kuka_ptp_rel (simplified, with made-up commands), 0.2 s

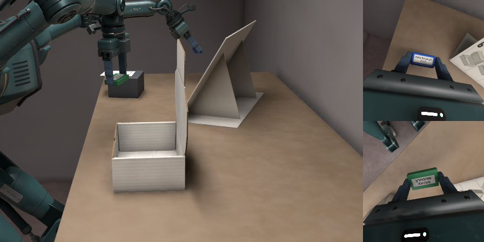R joints 128 13 -105 98 -55 77 -81, 383 21 146, 2 6 -100, 37 93 7, 69. L joints 115 60 -117 53 -75 54 -3, 631 574 135, 63 8 -77, 13 -99 0, 59. Torso joints 274. Base. Camera 585 -1475 500, -1 95 -31, 100 1 0

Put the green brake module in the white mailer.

R: PTP_REL {A1 0.05, A2 0.12, A3 0.02, A4 0.15, A5 -0.01, A6 -0.03, A7 0.03}
R: GRIP(59.0)
L: PTP_REL {A1 0.17, A2 0.08, A3 -0.06, A4 0.25, A5 -0.16, A6 0.02, A7 0.19}
L: GRIP(48.9)
SET_base({forward -0.2, left -21.3, turn_left 0.27})
